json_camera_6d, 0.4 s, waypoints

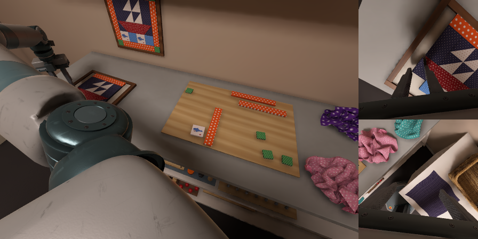R 541 290 158, 0 64 77, 32 73 -61, 128. L -588 -170 834, 0 64 77, 94 -26 21, 38. Base. Head 52 50. Camera 582, 0 -64 -77
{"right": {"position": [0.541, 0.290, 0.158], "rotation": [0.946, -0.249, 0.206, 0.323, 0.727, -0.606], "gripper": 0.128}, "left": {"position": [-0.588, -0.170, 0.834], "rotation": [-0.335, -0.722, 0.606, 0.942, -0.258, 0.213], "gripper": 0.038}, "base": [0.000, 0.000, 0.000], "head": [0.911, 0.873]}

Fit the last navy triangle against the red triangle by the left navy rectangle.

{"right": {"position": [0.541, 0.290, 0.158], "rotation": [0.946, -0.249, 0.206, 0.323, 0.727, -0.605], "gripper": 0.128}, "left": {"position": [-0.586, -0.170, 0.833], "rotation": [-0.334, -0.722, 0.606, 0.942, -0.258, 0.213], "gripper": 0.030}, "base": [0.000, 0.000, 0.000], "head": [0.910, 0.873]}
